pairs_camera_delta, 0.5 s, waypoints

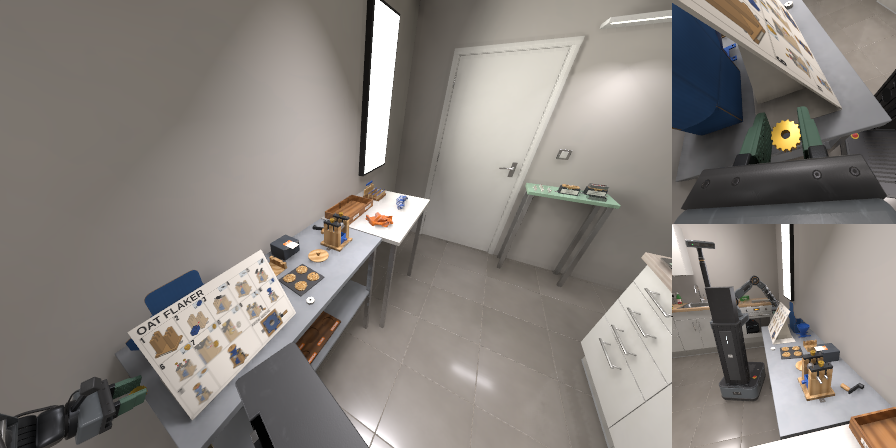R -508 425 571, 55 6 83, 75 40 -53, 33. Base. Head -130 29. Camera 772, 0 -87 -49

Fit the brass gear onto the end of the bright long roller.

position x=+20 y=-3 z=-25 rotation rx=+6.6 ry=+18.7 rz=+35.6 grip=-33 | base forward=+0 left=+0 turn_left=+0.0
